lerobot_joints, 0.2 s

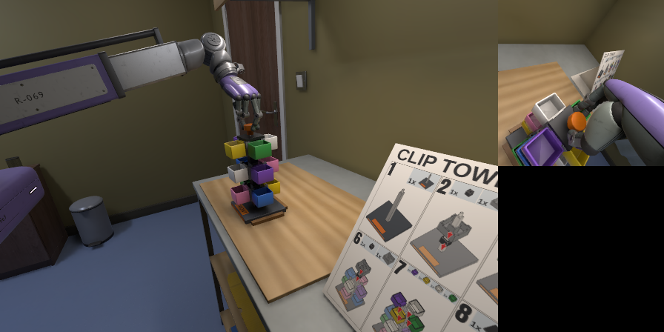R joints -10 101 138 -35 -92 75, 700 15 272, -1 1 -100, 36 -93 -1, 29, tips 15 23 122, 25 67 123, 7 68 123, -8 28 66, -17 31 57. Torso joints 702. Base. Camera 451 -602 395, 33 88 -34, 92 -39 -10
{"j1.pos": -10.4, "j2.pos": 100.5, "j3.pos": 137.7, "j4.pos": -35.5, "j5.pos": -92.4, "j6.pos": 74.7, "grip.pos": 31, "thumb_x.pos": 15.0, "thumb_y.pos": 23.4, "thumb_z.pos": 122.2, "index_x.pos": 24.9, "index_y.pos": 66.8, "index_z.pos": 123.5, "middle_x.pos": 6.8, "middle_y.pos": 68.3, "middle_z.pos": 123.3, "ring_x.pos": -8.0, "ring_y.pos": 28.1, "ring_z.pos": 65.9, "little_x.pos": -16.6, "little_y.pos": 30.9, "little_z.pos": 56.6, "t1.pos": 702.0, "forward.pos": 0.0, "left.pos": 0.0, "turn_left.pos": 0.0}

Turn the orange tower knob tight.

{"j1.pos": -6.7, "j2.pos": 101.4, "j3.pos": 86.4, "j4.pos": -24.0, "j5.pos": -73.8, "j6.pos": 42.6, "grip.pos": 38, "thumb_x.pos": 15.2, "thumb_y.pos": 20.2, "thumb_z.pos": 122.1, "index_x.pos": 24.9, "index_y.pos": 70.5, "index_z.pos": 123.4, "middle_x.pos": 6.8, "middle_y.pos": 72.7, "middle_z.pos": 123.3, "ring_x.pos": -8.1, "ring_y.pos": 28.1, "ring_z.pos": 66.5, "little_x.pos": -16.5, "little_y.pos": 30.9, "little_z.pos": 57.4, "t1.pos": 701.9, "forward.pos": 0.0, "left.pos": -0.2, "turn_left.pos": 0.0}
